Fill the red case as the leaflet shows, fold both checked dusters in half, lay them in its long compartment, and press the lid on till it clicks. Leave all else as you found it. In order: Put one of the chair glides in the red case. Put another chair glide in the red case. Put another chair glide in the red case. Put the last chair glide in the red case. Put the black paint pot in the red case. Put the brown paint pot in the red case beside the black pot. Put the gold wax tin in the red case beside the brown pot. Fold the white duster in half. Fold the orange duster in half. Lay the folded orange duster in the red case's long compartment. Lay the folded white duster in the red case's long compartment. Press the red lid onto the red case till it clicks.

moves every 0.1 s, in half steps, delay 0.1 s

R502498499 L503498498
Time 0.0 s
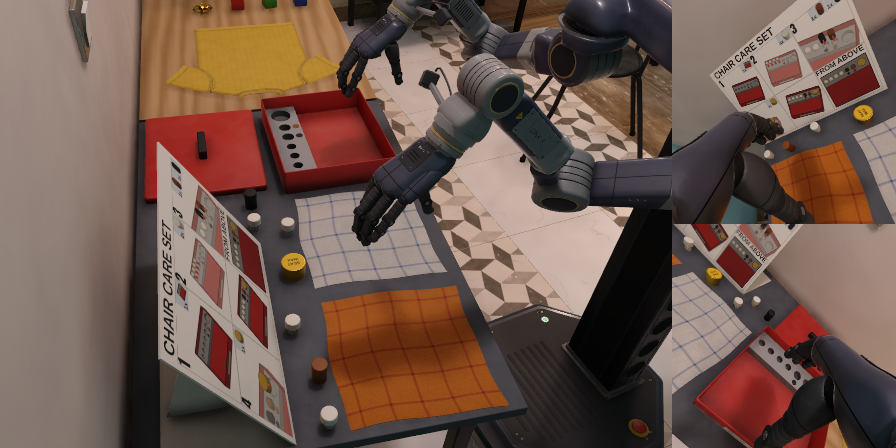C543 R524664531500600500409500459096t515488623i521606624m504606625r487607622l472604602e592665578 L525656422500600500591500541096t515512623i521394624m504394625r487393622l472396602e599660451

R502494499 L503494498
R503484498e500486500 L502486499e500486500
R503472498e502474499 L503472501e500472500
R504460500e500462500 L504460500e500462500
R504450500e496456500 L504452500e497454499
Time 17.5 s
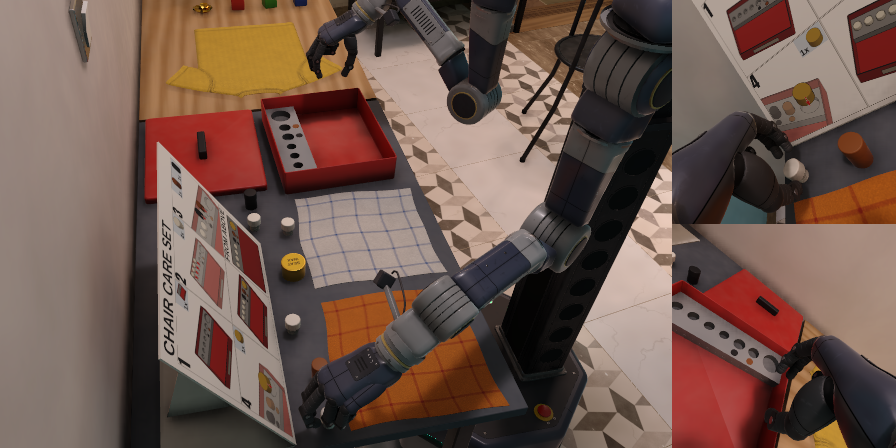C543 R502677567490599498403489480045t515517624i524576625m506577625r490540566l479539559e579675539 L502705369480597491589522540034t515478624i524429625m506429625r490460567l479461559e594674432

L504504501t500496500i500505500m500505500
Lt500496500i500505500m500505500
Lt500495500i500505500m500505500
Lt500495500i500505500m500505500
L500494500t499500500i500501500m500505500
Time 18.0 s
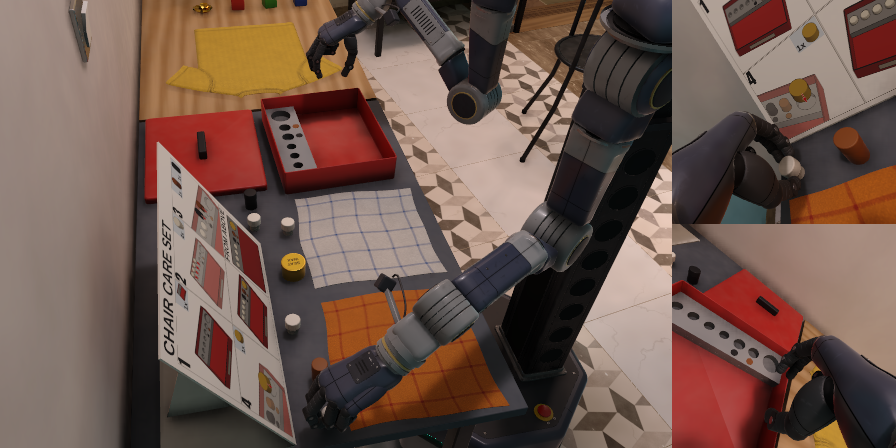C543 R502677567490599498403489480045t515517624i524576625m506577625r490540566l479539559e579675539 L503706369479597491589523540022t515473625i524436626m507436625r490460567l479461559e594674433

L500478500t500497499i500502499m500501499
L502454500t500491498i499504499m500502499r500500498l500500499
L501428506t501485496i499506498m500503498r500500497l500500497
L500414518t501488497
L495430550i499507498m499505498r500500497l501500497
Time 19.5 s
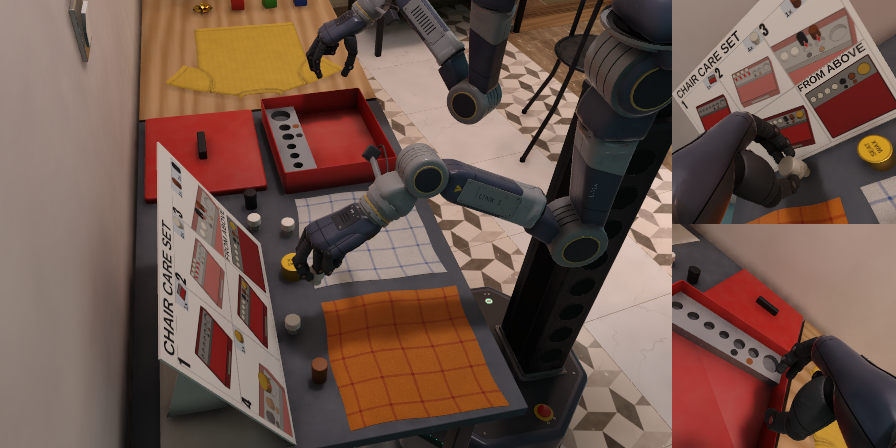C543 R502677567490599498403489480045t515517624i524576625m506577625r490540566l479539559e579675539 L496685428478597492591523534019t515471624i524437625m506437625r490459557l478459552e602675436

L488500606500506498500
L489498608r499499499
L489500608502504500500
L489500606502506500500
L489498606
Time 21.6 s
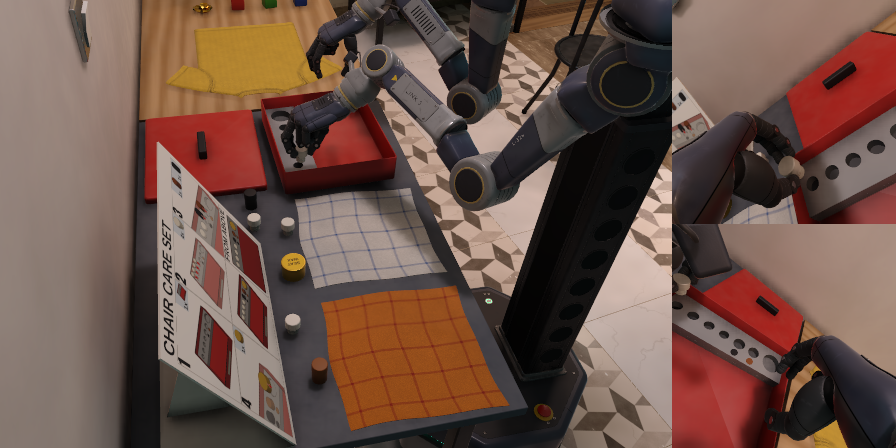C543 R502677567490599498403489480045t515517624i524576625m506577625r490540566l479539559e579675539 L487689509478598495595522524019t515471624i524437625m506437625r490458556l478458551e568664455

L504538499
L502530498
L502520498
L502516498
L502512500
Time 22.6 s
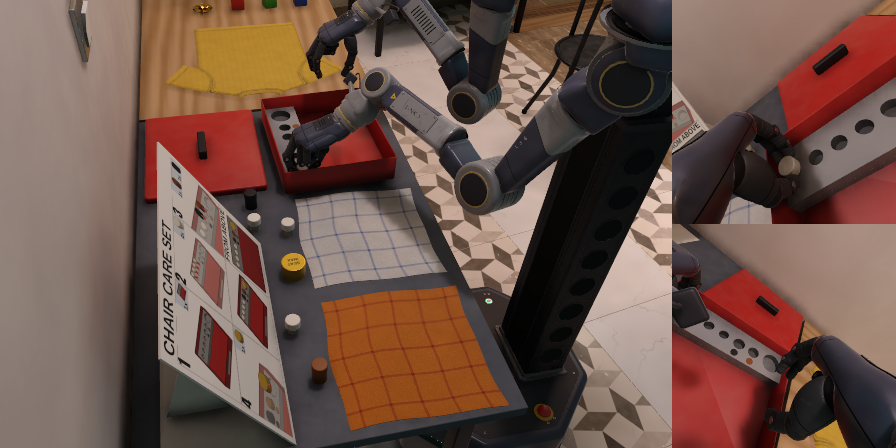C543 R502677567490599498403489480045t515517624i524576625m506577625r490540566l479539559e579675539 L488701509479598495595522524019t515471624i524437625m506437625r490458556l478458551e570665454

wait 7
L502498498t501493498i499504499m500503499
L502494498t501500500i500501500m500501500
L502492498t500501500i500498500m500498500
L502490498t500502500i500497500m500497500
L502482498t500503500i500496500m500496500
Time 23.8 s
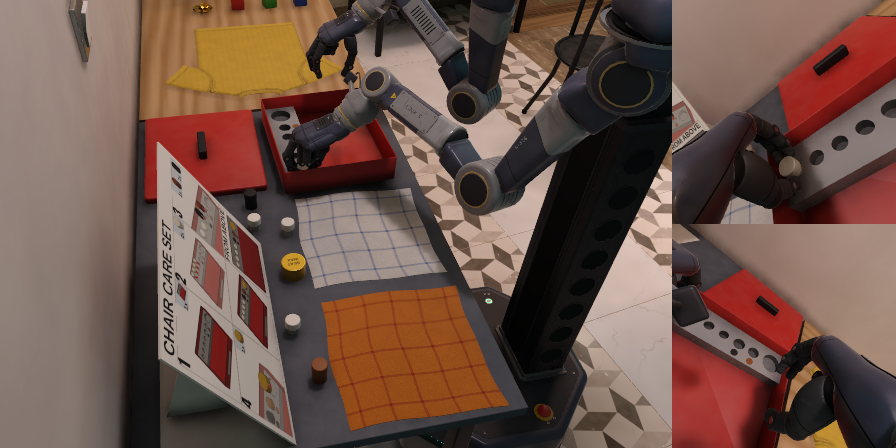C543 R502677567490599498403489480045t515517624i524576625m506577625r490540566l479539559e579675539 L488700509479598495595522524023t516474625i524435626m506436625r490458556l478458551e570665454

L501472494t500507500i500492500m500492500r500501502l500501501
L502448480t500509500i500489500m500489500r501503503l501503503
L502428462r500501506l501502505
L503444431r500501504l500501503
L502474406r500500503l500500502
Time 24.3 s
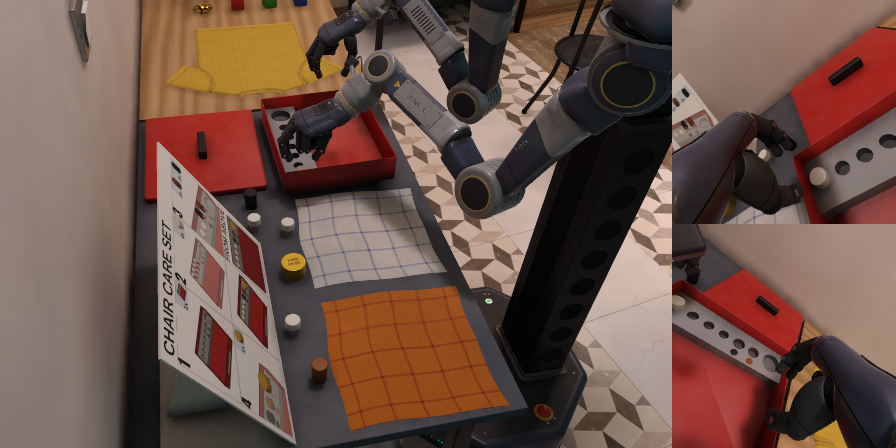C543 R502677567490599498403489480045t515517624i524576625m506577625r490540566l479539559e579675539 L488687501478597495595522524044t515483625i524424626m506424625r490460561l479461555e571667450

L502494394r500500502l500500502
L503498392r500500502
L503500392r500500502
L502500394r500500502l501500502
L502498396r500500502
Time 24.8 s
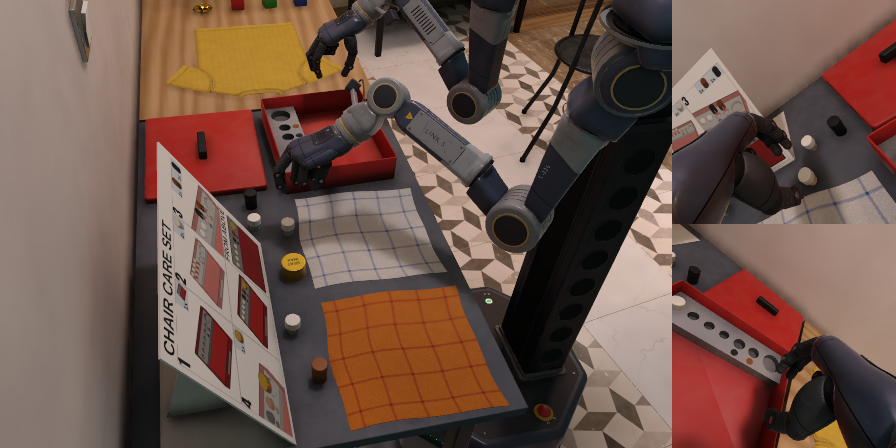C543 R502677567490599498403489480045t515517624i524576625m506577625r490540566l479539559e579675539 L488686471479598495595522524045t516483625i524423626m506423625r490460564l478461557e584673439

L502498394500502502500r500500502
L502500394l500500501
L502500394
L502498394
L502498394498500500500
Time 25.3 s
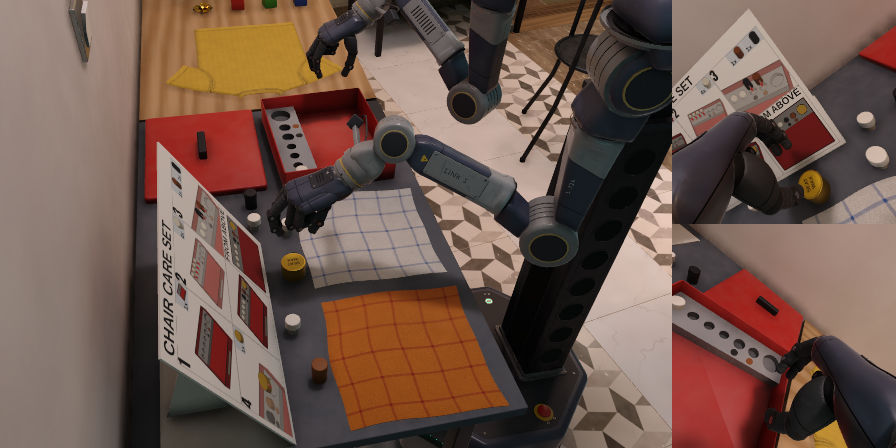C543 R502677567490599498403489480045t515517624i524576625m506577625r490540566l479539559e579675539 L487686442478597495595523523045t516483625i524423626m506423625r490460566l479461559e593674435

L502500394
L502502396
L503520402
L504538415
L504552446
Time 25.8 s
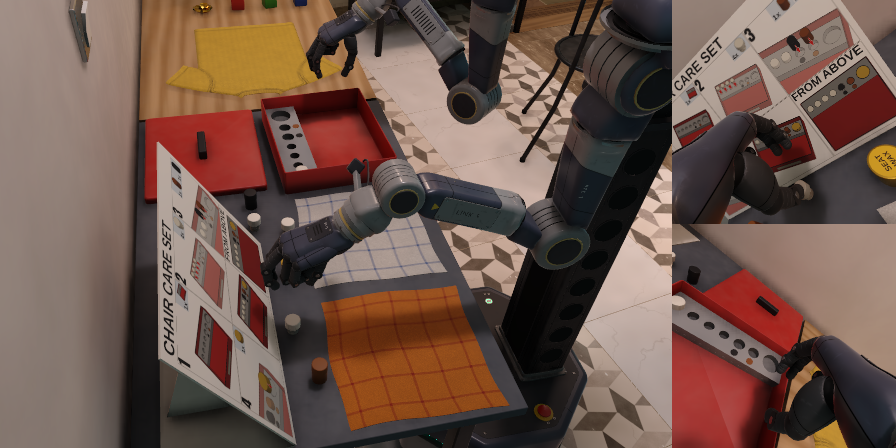C543 R502677567490599498403489480045t515517624i524576625m506577625r490540566l479539559e579675539 L487690415478597495595522522045t516483625i524423626m506423625r490460566l479461559e595674434

L503554478
L503534495
L502510498
hold
hold
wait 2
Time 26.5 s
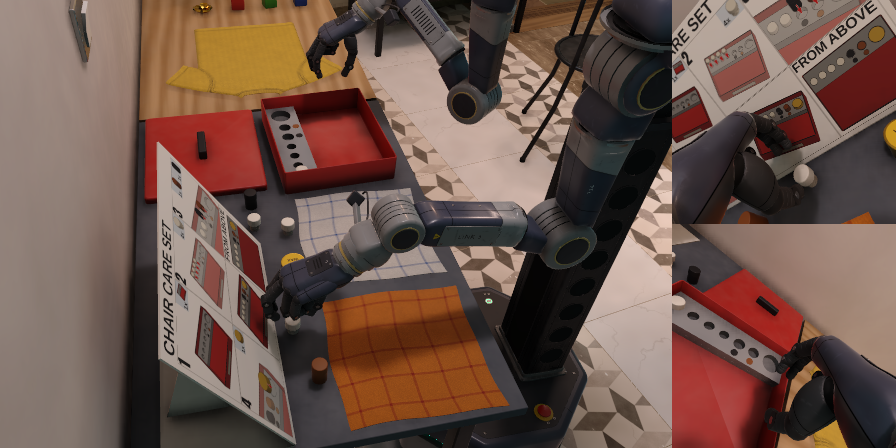C543 R502677567490599498403489480045t515517624i524576625m506577625r490540566l479539559e579675539 L487698411478597494595523523045t516483625i524423626m506423625r490460566l479461559e597675435

L500498502
hold
L502498502
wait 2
L502516500t499495500i500505500m500505500
L504534501i500506500
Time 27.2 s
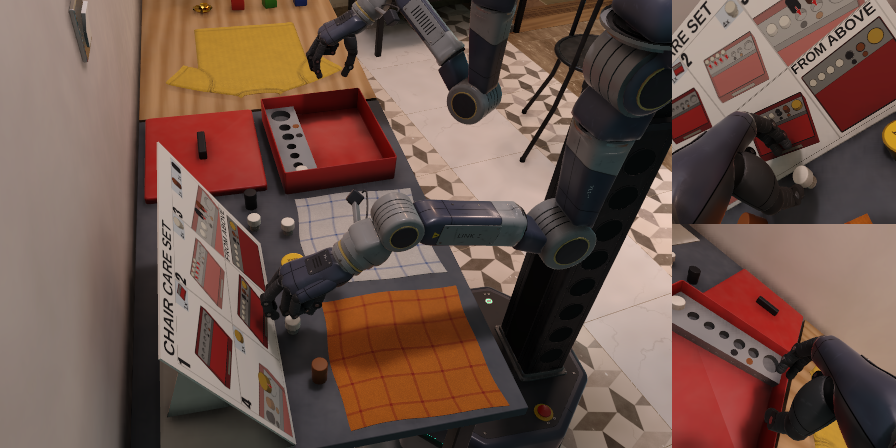C543 R502677567490599498403489480045t515517624i524576625m506577625r490540566l479539559e579675539 L487698412478597494595523522045t516483625i524423626m506424625r490460566l479461559e597675435

L504536501502502500500t500495500i500506500m500505500
L504526499t500495500i500506500m500505500
L502514498500500500500t500495500i500506500m500505500
L502504500t500495500i500506500m500505500
Lt500495500i500506500m500505500
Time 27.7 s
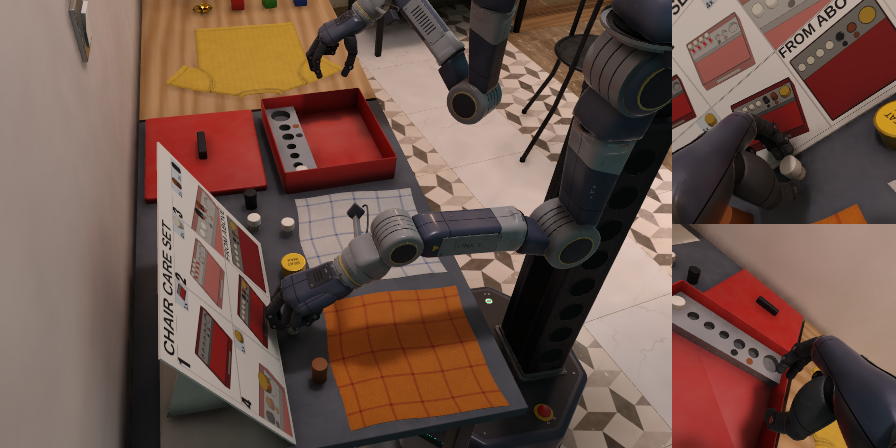C543 R502677567490599498403489480045t515517624i524576625m506577625r490540566l479539559e579675539 L487705412478597495595522522028t515475625i524433626m506432625r490460566l479461559e599675435

Lt500495500i500506500m500505500
Lt500497500m500505500
L502496500t500500499i499501499m500506499
L502478500t500494499i499504499m500502499
L500454500t501488497i499506498m500502498r500500498l500500499
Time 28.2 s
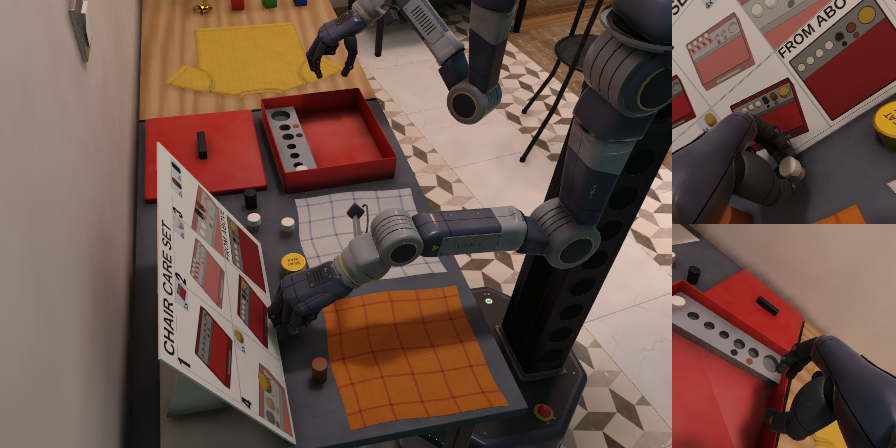C543 R502677567490599498403489480045t515517624i524576625m506577625r490540566l479539559e579675539 L487705412478598495595522522021t515474625i524438626m506438626r490460566l479461559e598675435

L501428506t501485496i499507498m500502498r500500497l501500497
L502414519m500504498
L499428551t501488497r500500497
L498456584t502487497i499508498m500506498r500500497l501500498
L499478602t502486496l500500498
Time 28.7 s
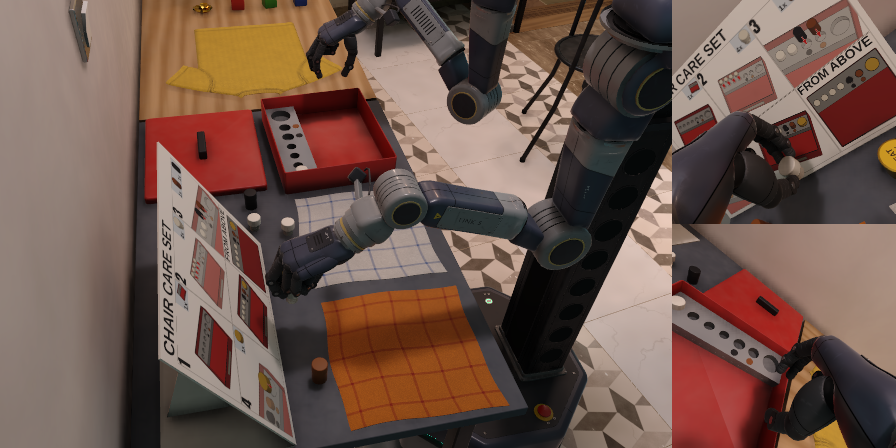C543 R502677567490599498403489480045t515517624i524576625m506577625r490540566l479539559e579675539 L487687420478597495595523522019t514472624i524438626m506437625r490460563l479461556e594674434

L497492608t502484496i498509497r500500497l500500498
L497498610500498500500i498509497m499506498l500500498
L499500610r500499497l500499498
L499500610l500499498
L497500610
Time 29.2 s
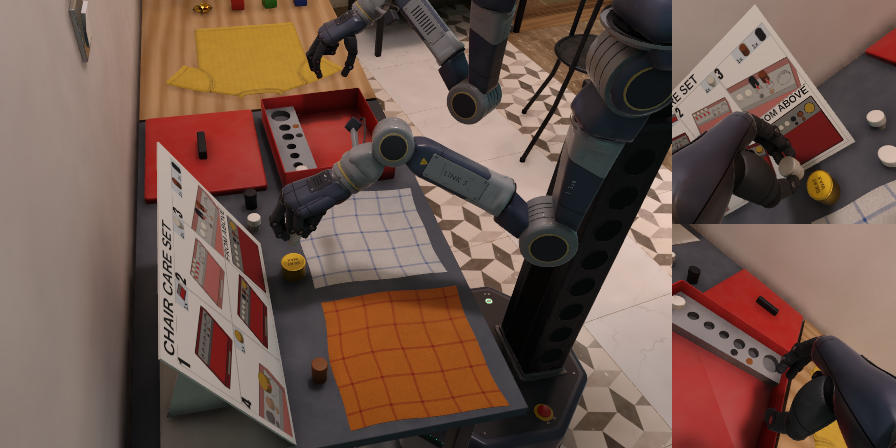C543 R502677567490599498403489480045t515517624i524576625m506577625r490540566l479539559e579675539 L487685450478597495595523523018t515472624i524438626m506438625r490460559l479460553e589674436

L499500608r500499498l500499499
L499498608
L499498608
L499498608r499499499l500499499
L497498608
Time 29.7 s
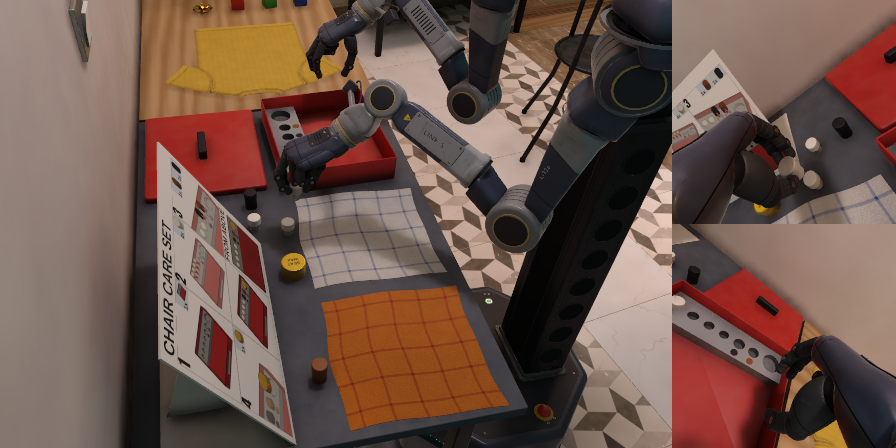C543 R502677567490599498403489480045t515517624i524576625m506577625r490540566l479539559e579675539 L486685481478597494595523523018t515472625i524438626m506438625r490459557l478459552e577670443

L497498608e443470545
L499498608502498500500
L500500604
L500512588
L500522566
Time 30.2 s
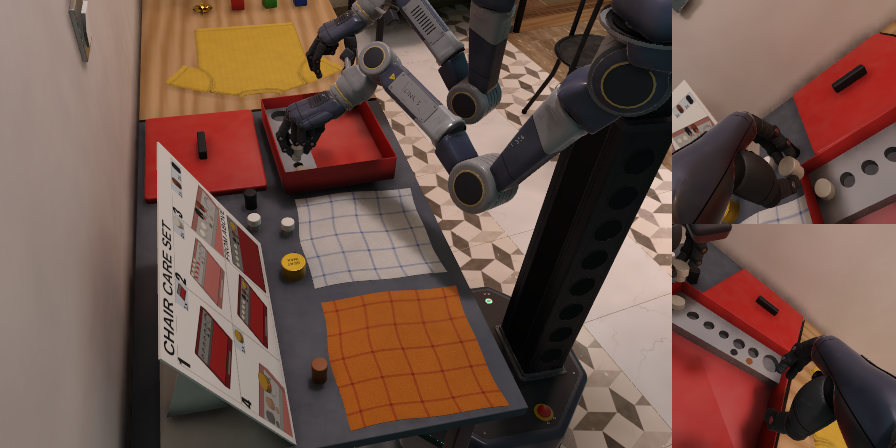C543 R502677567490599498403489480045t515517624i524576625m506577625r490540566l479539559e579675539 L485686511478597495594523524018t515472625i524438626m506438625r490458556l478458551e565661458

L501516535
L502504509
hold
hold
hold
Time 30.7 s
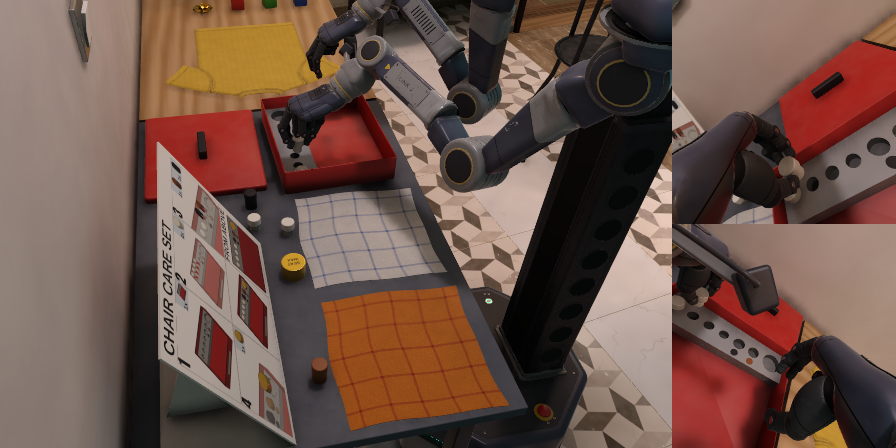C543 R502677567490599498403489480045t515517624i524576625m506577625r490540566l479539559e579675539 L485689518478597495594522524018t515472625i524438626m506438625r490458556l478458551e564660461

hold
hold
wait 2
L505518497
L507536497498500500500
L506538499
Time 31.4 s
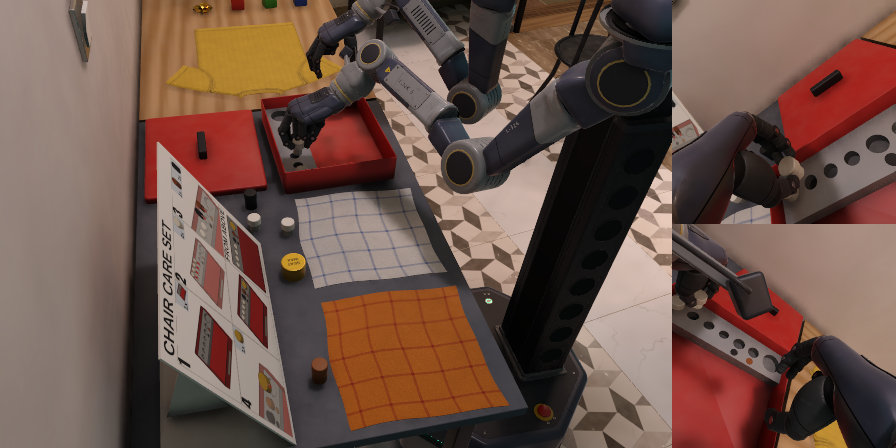C543 R502677567490599498403489480045t515517624i524576625m506577625r490540566l479539559e579675539 L486693517478597494594522524018t515472625i524438626m506438625r490458556l478458551e565660460

L504530501
L502524498
L502516498
L502512498
L502510498
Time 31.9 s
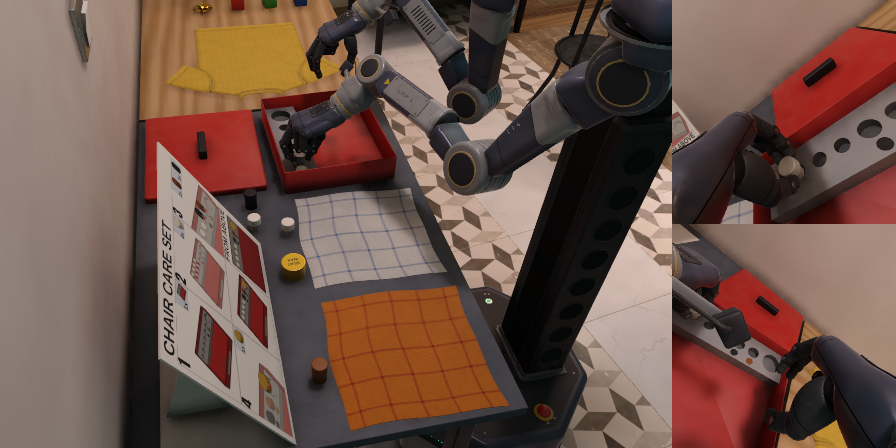C543 R502677567490599498403489480045t515517624i524576625m506577625r490540566l479539559e579675539 L486699518478597494594522524018t515472625i524438626m506438625r490458556l478458551e565661460

L502508498
L502506498
L502504498
hold
hold
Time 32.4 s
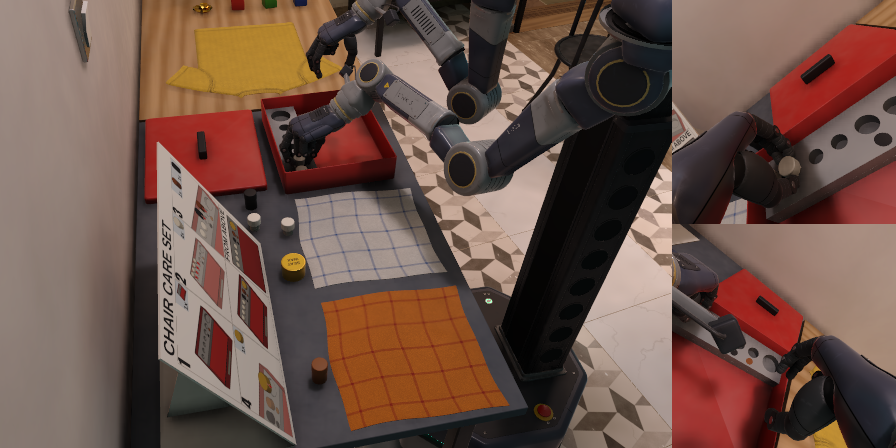C543 R502677567490599498403489480045t515517624i524576625m506577625r490540566l479539559e579675539 L486701518478597494594522524018t515471624i524438626m506438625r490458556l478458551e566661460

L502498498t501488497i499507498m500504499r500499500
L502494498t500496499i500503499m500501499
L502492498t500501500i500499500m500499500r500501500
L502488498t500502500i500498500m500498500r500501500
L502482498t500503500i499497500m500497500
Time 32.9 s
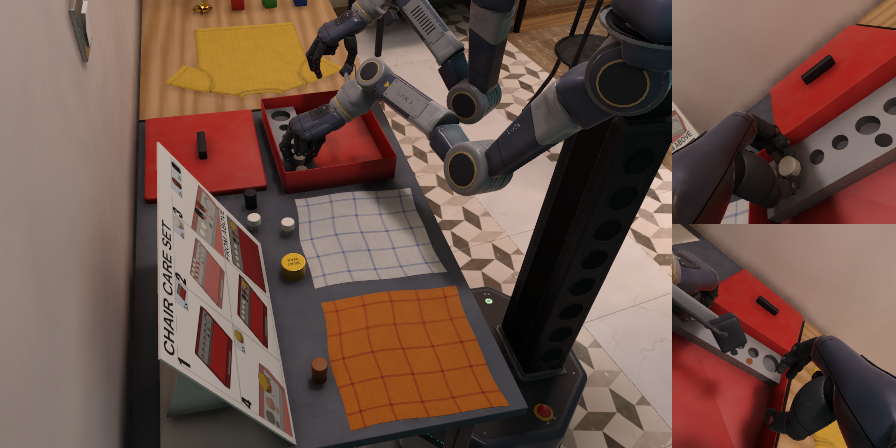C543 R502677567490599498403489480045t515517624i524576625m506577625r490540566l479539559e579675539 L486700517478597494595522524022t514473625i525436626m506436625r490458556l478458551e566661460

L503472497t500504500i500496500m500496500
L504442489t500511500i500487500m500488500r500500503l500502504
L511414476t501509500r500501503l500501503
L523422448t501506500r500501507l501502506
L534448419l501500503
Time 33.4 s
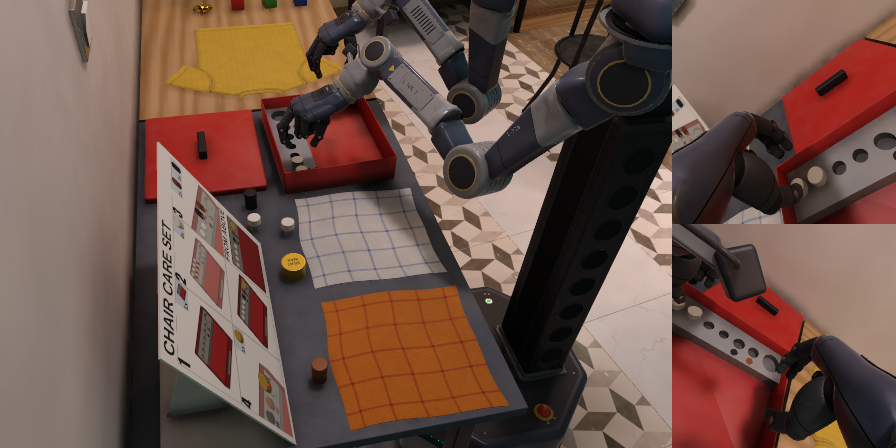C543 R502677567490599498403489480045t515517624i524576625m506577625r490540566l479539559e579675539 L488684512478597494594522524044t515483625i524423626m506424625r490459560l478460554e566662457

L539472402l500500503
R500498490 L542488399500500498500r500500502l500500502
R493502458500496502500 L543494397r500500502
R486506421499494504500 L543494397500500498500r500500502
R484508404499494504500 L543494397501500496500r500500502l501500501
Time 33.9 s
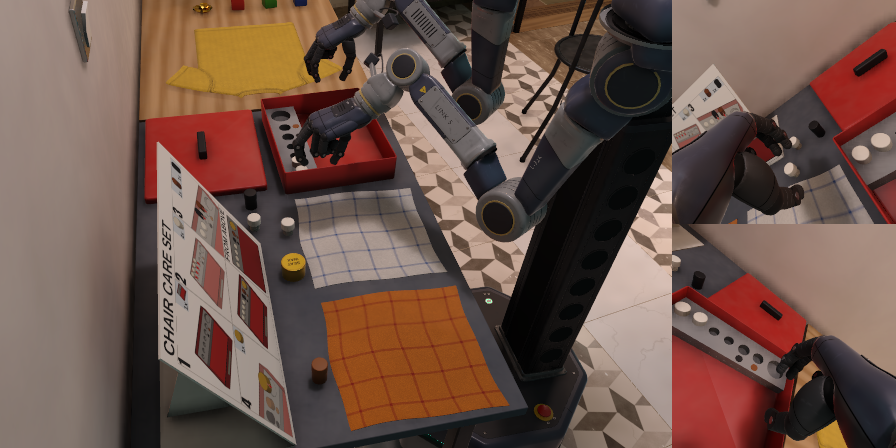C543 R500678558489599497403488478045t515517624i524576625m506577625r490540566l479539559e584675537 L499679484479598496595521524045t515484625i524423626m506423625r490460565l478460558e582672442

R483508400499494504500 L542494399
R482508402499492504500 L542492399498502498500
R482508404499492506500 L542492399498502498500l500501501
R482510404499494506500 L540494400
R482508404497494503500 L540494400500500498500
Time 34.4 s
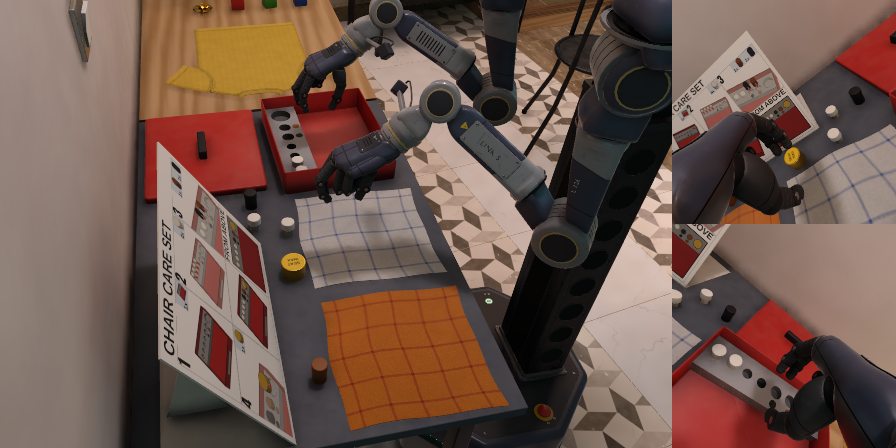C543 R494680531485599496405485472045t515517624i524576625m506577625r490540566l479539559e591674538 L510677456481598496596519522045t515484625i524423626m506423625r490460566l479461560e604675435

R484508404497492503500 L542492401501500496500
R482508402499492506500 L542492401
R482508404499492506500 L542492401498500498500
R484508404499492504500 L542492401498502498500
R482510404499494504500 L542492401500502498500
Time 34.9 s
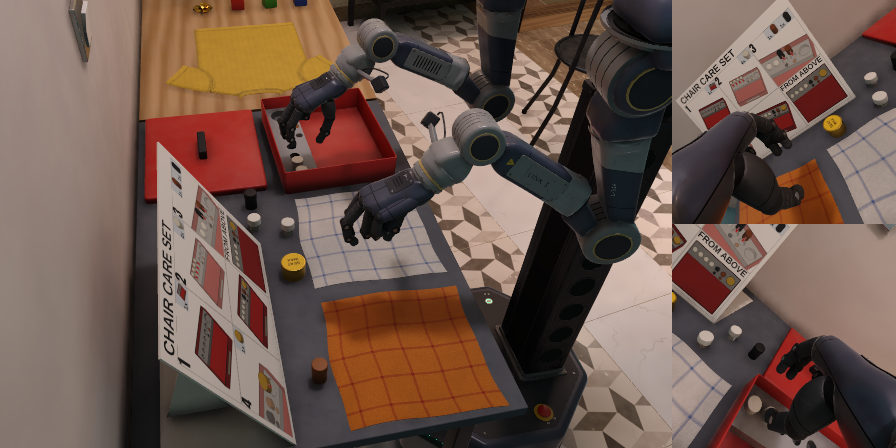C543 R489683504483598493408481465045t515517624i524576625m506577625r490540566l479539559e585675541 L521675428484599496596516522045t515484625i524423626m506423625r490460566l479461560e618673438

R482508404497494505500 L542492399500500498500
R481508406497492505500 L542492399501500496500
R483512408497494503500 L540492400
R484530415500496502500 L539492402498502498500
R486548430500498502500 L541492403
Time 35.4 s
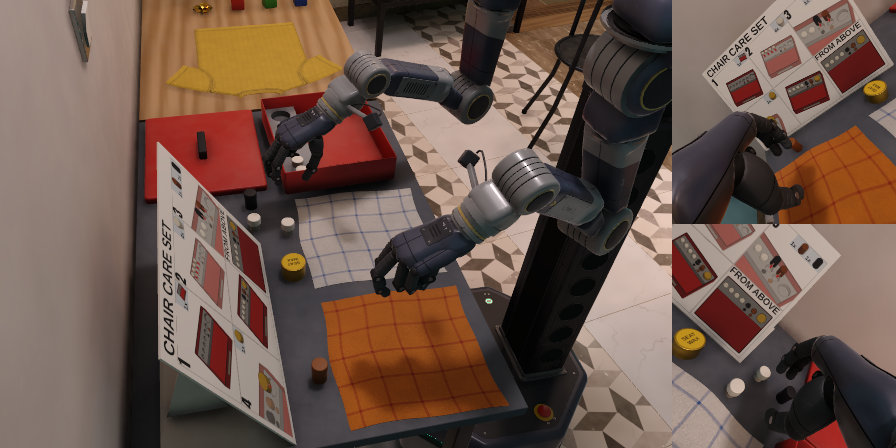C543 R483688478480598491411478460045t515517624i524576625m506577625r490540566l479539559e572674538 L531673399486599497597514521045t515484625i524423626m506423625r490460566l479461560e611674442

R493556458 L542492401501500496500
R499552484 L542492401501500496500
R502532498 L541492403
R502510502 L543492403498502498500
L542492401501502496500
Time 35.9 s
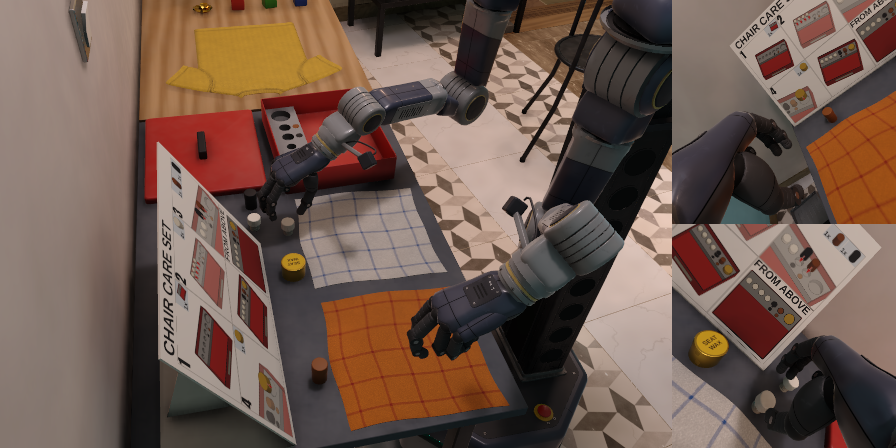C543 R481698472479597491411477460045t515517624i524576625m506577625r490540566l479539559e572674538 L543672371488599498597512520045t515484625i524423626m506423625r490460566l479461560e589673430

L538492408
L524494444498500498500
hold
Lm501500500
hold
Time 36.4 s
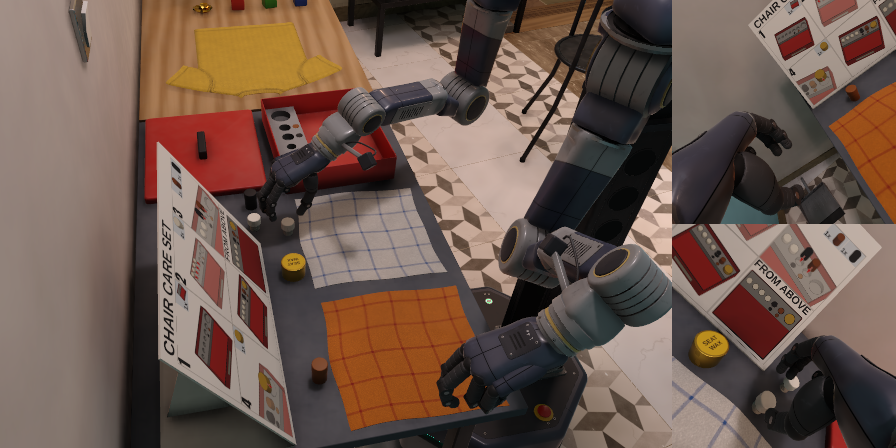C543 R481698472479597491411477460045t515517624i524576625m506577625r490540566l479539559e572674538 L548671358489599498597511519045t515484625i524423626m506423625r490460566l479461560e582670419

L502498502
hold
R502508500t500504500i500495500m500495500
R502524502
R503534503t500504500i500495500m500495500
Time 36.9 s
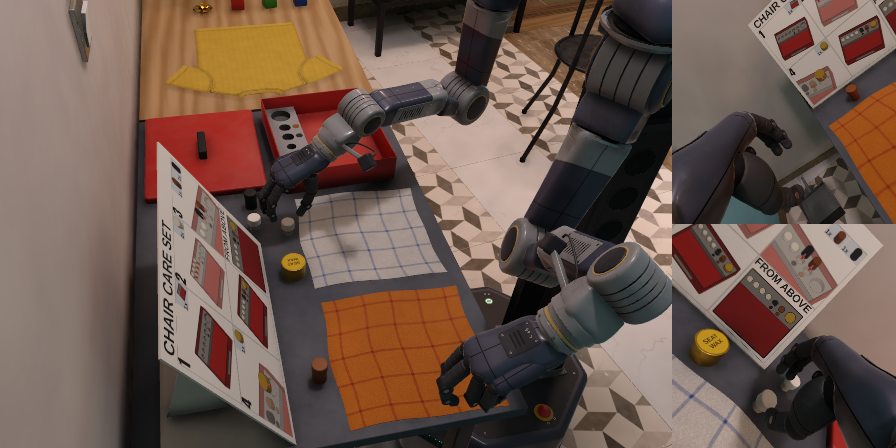C543 R481701472480597491411478460039t515519624i524573625m506574625r490540566l479539559e572674538 L548671358490599498597511520045t515484625i524423626m507423625r490460566l479461560e582670419

R503532505t500503500i500495500m500495500
R502520502t500503500i500495500m500495500
Rt500503500i500495500m500495500
R502500502t500503500i500495500m500495500
Rt500503500i500495500m500495500
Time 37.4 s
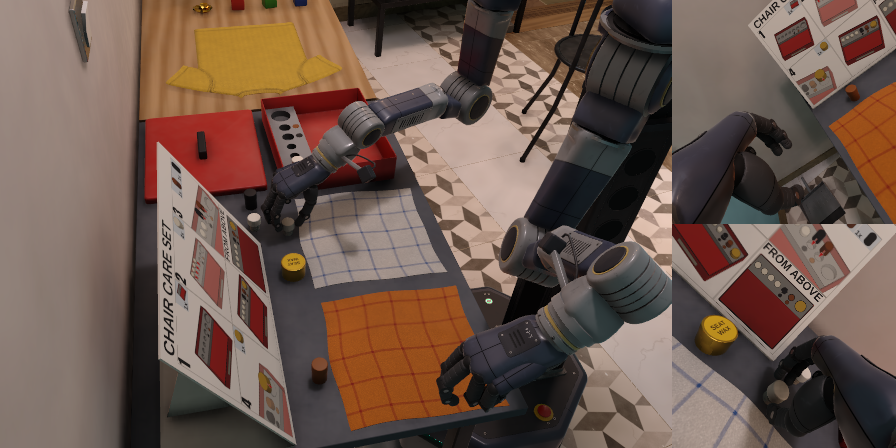C543 R482706472479597491411478460027t515524624i524566625m506566625r490540566l479539559e574674538 L548671358490599498597511520045t515484625i524423626m507423625r490460566l479461560e582670419

Rt500503500i500495500m500495500
Rt500504500i500495500m500495500
R502488500t500501500i500499500m500495500
R500468500t500499500m500495500
R499444504t500503499i499497499m500499499
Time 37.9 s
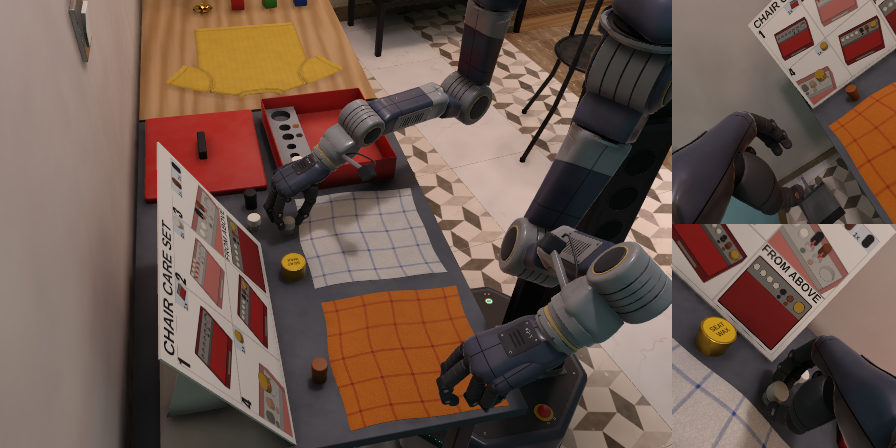C543 R481703472479597491411477460022t515524624i524562626m506560626r490540566l479539559e573674538 L548671358490599498597511520045t515484625i524423626m507423625r490460566l479461560e582670419

R502420511t500510498i499494498m500498498r500500498l500500499
R503420531500502500500t500511498r500500497l500500497
R502440566500504500500t501511498m500497499l501500497
R503466593500506500500t502512498i499494499m500496499r500500497
R502486605500508500500t502513497i499493498m500495498r500500497l501501498
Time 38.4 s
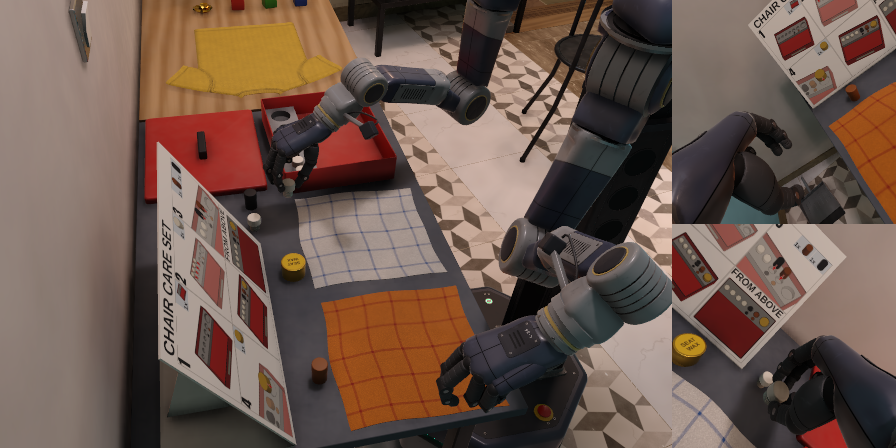C543 R482686485479597491410477463019t515526624i524561625m506560625r490540563l479539556e575675539 L548671358490599498597511520045t515484625i524423626m507423625r490460566l479461560e582670419

R502496607500510500500t502514497i499492498m500494498l500500498
R502500607500512498500i498491497m500494497r500500497l500500498
R504500607500512498500r500500497l500500498
R504500607500512500500l500501498
R502508597500510500500r500501497l500501498
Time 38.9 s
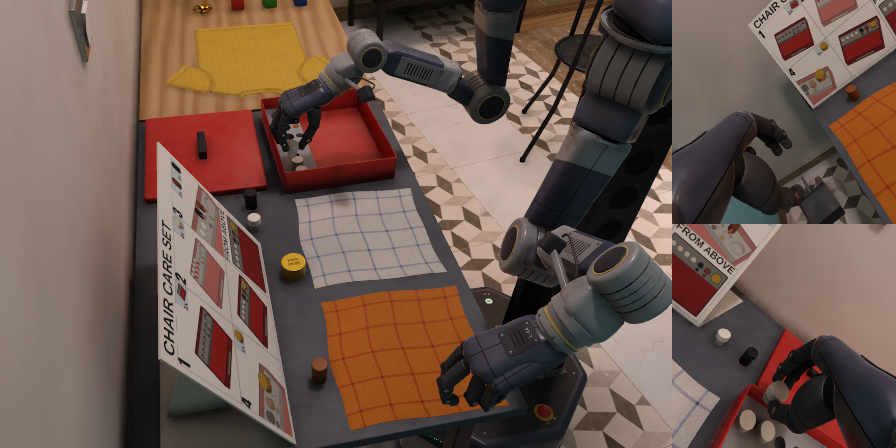C543 R483685514478597493406477473018t515526624i524561626m506559625r490540559l479540553e586675540 L548671358490599498597511520045t515484625i524423626m507423625r490460566l479461560e582670419

R502520578500508500500
R503522552
R501510523t502515496m500495498r500501499l500501499
hold
hold
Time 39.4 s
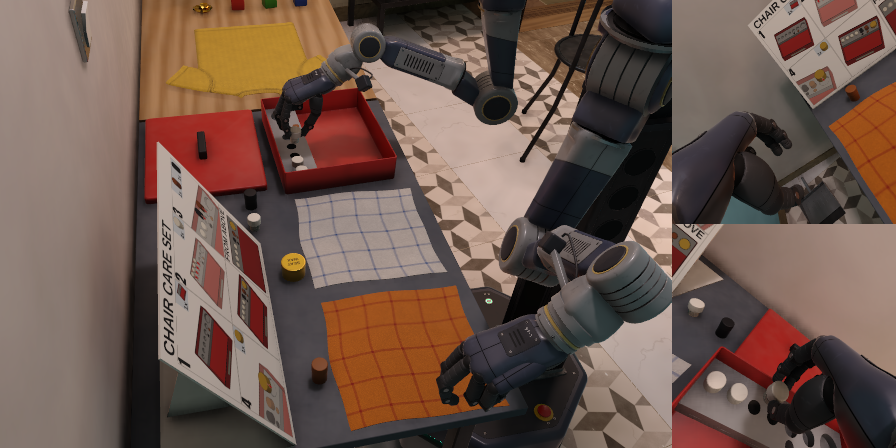C543 R483689526478597494406477476018t515526624i524561626m506559625r490541557l478541551e589674539 L548671358490599498597511520045t515484625i524423626m507423625r490460566l479461560e582670419

Rr499501499
R504510499
R505528497
R505538497
R502534500
R502526500
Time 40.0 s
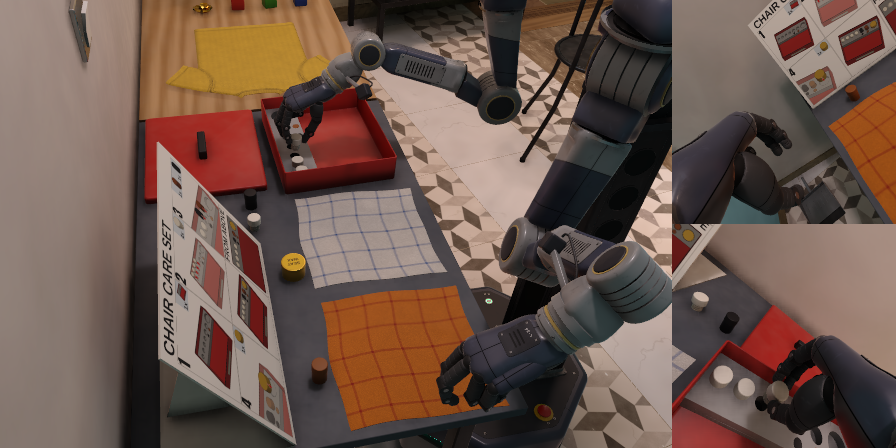C543 R483695525478597494406478476018t515526624i524561626m506559625r490542556l478541551e592674539 L548670358490599498597511520045t515484625i524423626m507423625r490460566l479461560e582670419

R502518502
R502516500
R502512502
R502510500
R502510502
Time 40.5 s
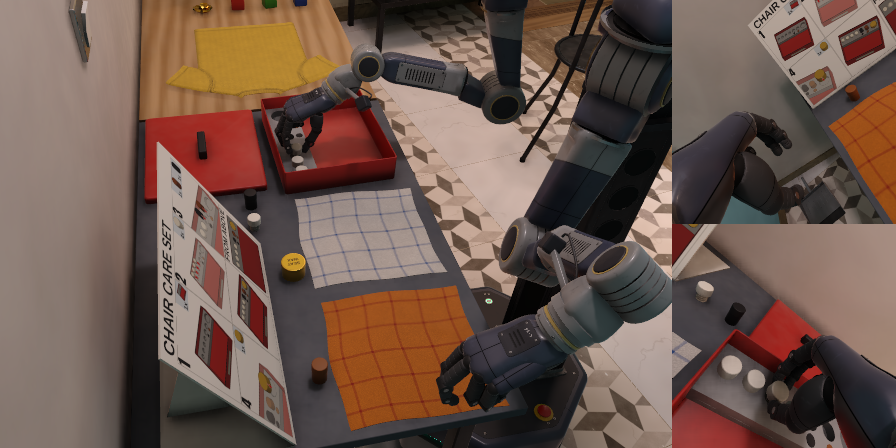C543 R483700526478597494406477476018t515526624i524561626m506559625r490542556l478541551e594674539 L548670358490599498597511520045t515484625i524423626m507423625r490460566l479461560e582670419

R502506500
hold
hold
R502500500t501507498i500496498m500498499
R502498500t501500500i500499500m500499500
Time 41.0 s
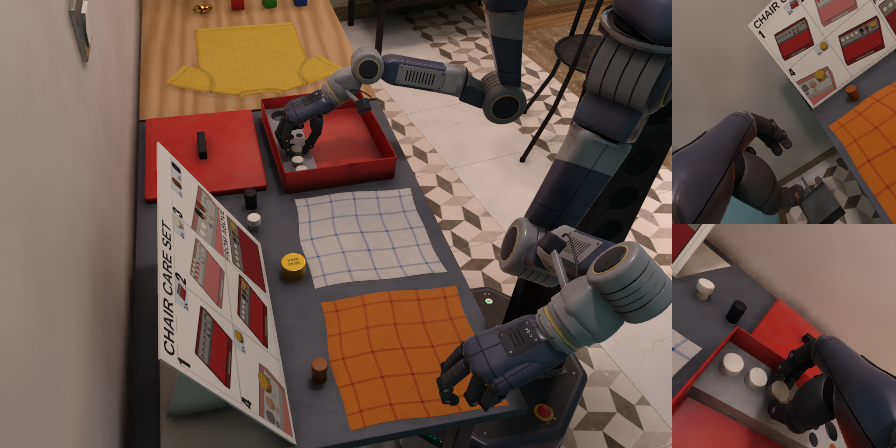C543 R483701526478597494406477476018t515527624i524561626m506560625r490542556l478541551e594674539 L548670358490599498597511520045t515484625i524423626m507423625r490460566l479461560e582670419

R502494500t500498500i500501500m500501500
R502490500t500497500i499503500m500503500
R502482502t500497500i499504500m500504500
R500474500t500493500i500510500m500511500r500499502l500499501
R496450489t500491500i500513500m500514500r501497503l500499504
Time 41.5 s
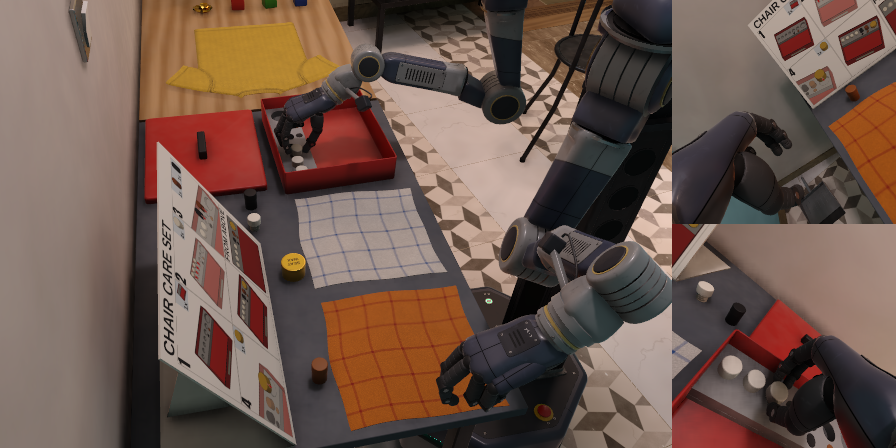C543 R483698525478597494406478476026t515523624i523565626m506563625r490542556l478541551e593674539 L548671358490599498597511520045t515484625i524423626m507423625r490460566l479461560e582670419

R492430472t500495500r500499506l500499503
R483444447500498500500l501499505
R473472425500494500500r500499503
R469490414500492500500r500500502l500500503
R470496412500492500500r500500502l500500502
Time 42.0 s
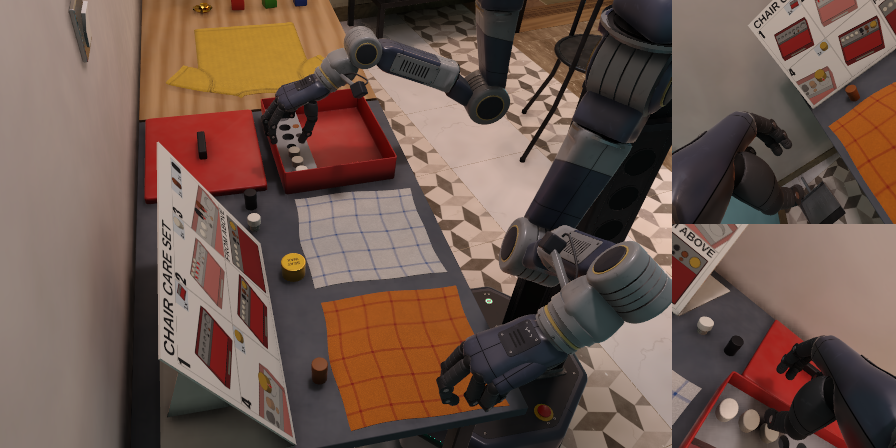C543 R478686512478597494406478473045t515517624i523577626m506576625r490540562l479540557e580675540 L548670358490599498597511520045t515484625i524423626m507423625r490460566l479461560e582670419

R472498412500492500500r500500502
R472500412500492500500r500500502
R470500412500492502500r500500502l501500501
R469502414500492502500
R474522423500494502500l500499501
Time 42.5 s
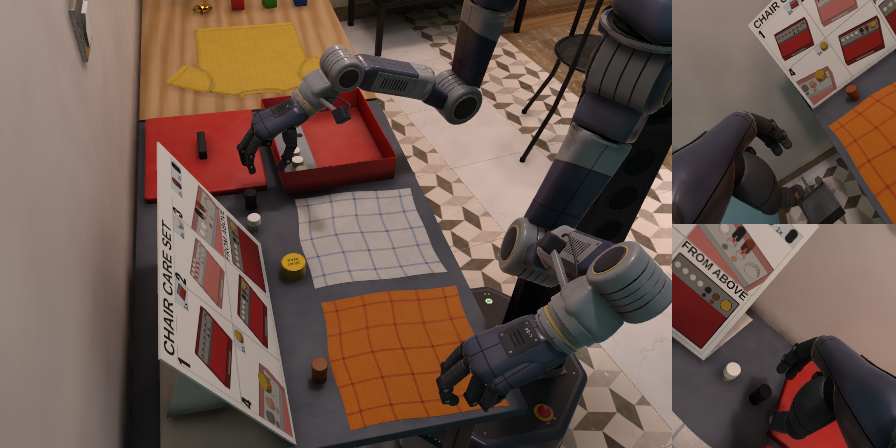C543 R469686487479598493409478466045t515517624i523577626m506576625r490540565l479540559e563673536 L548671358490599498597511520045t515484625i524423626m507423625r490460566l479461560e582670419

R479542436
R490552463498498500500
R497550487
R502530500
R503508503l501500500
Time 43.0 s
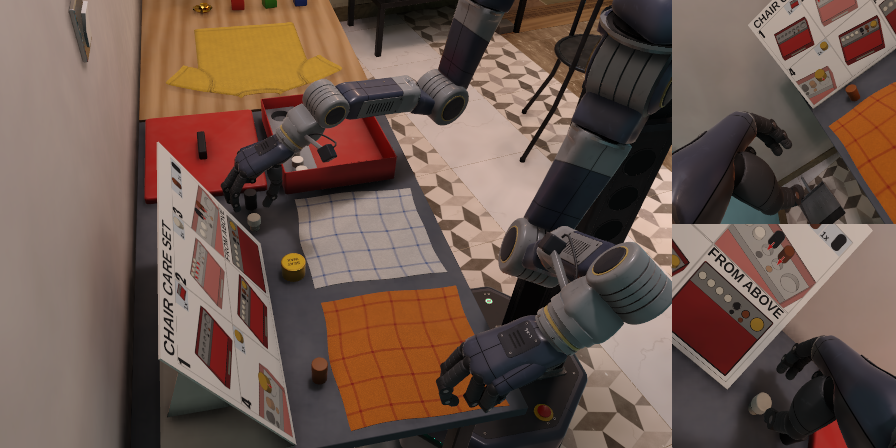C543 R465698474480598492409478464045t515517624i523577626m506577625r490540566l478539560e560672534 L548671358490599498597511520045t515484625i524423626m507423625r490460566l479461560e582670419

R502500502
hold
R502502502t500504500i500496500m500496500
R502516502t500505500i500495500
R502530502t500505500i500495500m500495500
